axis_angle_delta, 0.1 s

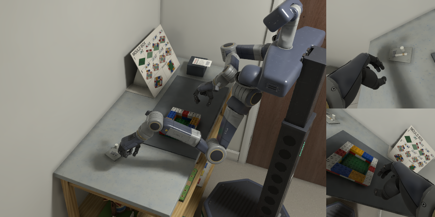R 348 65 137, 0 1 -100, 100 8 0, 40, tips 15 20 124, 24 75 126, 6 74 125, -10 40 66, -21 39 59. L 460 533 76, -1 0 -100, -81 -59 1, 21, tips 15 -29 123, 24 -65 125, 6 -66 124, -10 -40 66, -21 -39 59. Base. Camera -300 1441 1269, 43 -66 -62, -83 -56 3

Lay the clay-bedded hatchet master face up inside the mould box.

right position: 0.1 -5.4 -0.2; rotation: 0.00 0.01 -1.00 2.2; gripper: 4.0; thumb: 0.0 -0.1 0.0; index: 0.0 0.0 0.0; middle: 0.0 0.0 0.0; ring: 0.0 0.0 0.0; little: 0.1 0.0 0.0
left position: 4.3 -1.6 -0.1; rotation: 0.00 -0.02 1.00 9.2; gripper: 2.4; thumb: 0.0 0.2 0.1; index: 0.0 -0.1 0.1; middle: 0.0 0.0 0.0; ring: 0.0 0.0 0.1; little: 0.0 0.0 0.0
base: 0.0 0.0 0.0
